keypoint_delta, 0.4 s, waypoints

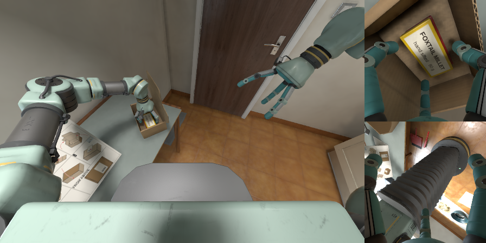R 270 304 318, -54 84 -10, 72 39 -58, 142, tips 0 -82 147, 71 41 147, -71 41 147. L -203 593 462, 0 100 1, -89 0 -47, 97, tips 0 57 147, 48 -28 147, -49 -29 147. Base. Head 0 54. Camera 666, 0 81 59, 100 0 0

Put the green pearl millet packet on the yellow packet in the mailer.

R500500499501500501501500501t500500500i500500500m500500500 L417428500495499496505499502t500503500i503499500m498499500 B500500500 E499500
